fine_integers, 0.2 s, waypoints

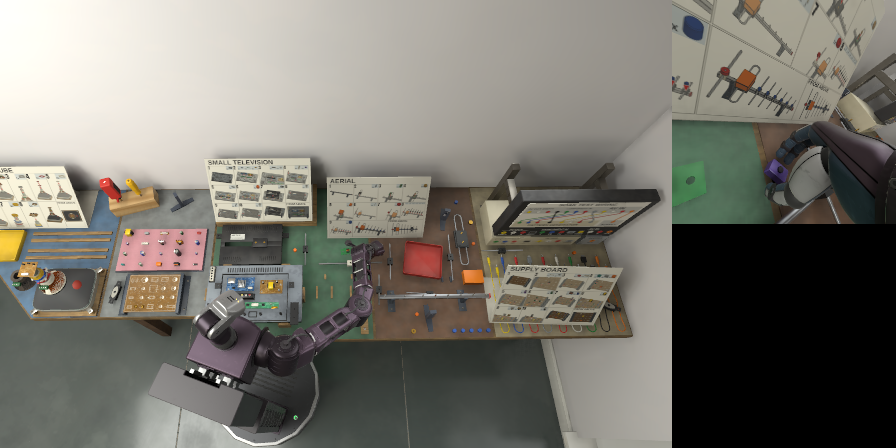R 634 -304 780, 0 0 -100, 87 -49 0, 32, tips 12 17 104, 20 62 105, 5 61 105, -8 34 55, -18 33 50. Base. Camera -68 -358 2472, 41 13 -90, 33 -95 1
63392,-30383,77992,-27104,-15878,75,3194,1233,1708,10437,2018,6177,10540,495,6147,10485,-847,3411,5521,-1808,3304,5015,0,0,0

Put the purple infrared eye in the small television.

63401,-30259,78094,-27104,-15876,77,3156,1250,1737,10438,2015,6132,10464,492,6153,10482,-854,3348,5538,-1786,3314,5020,7,-6,-1
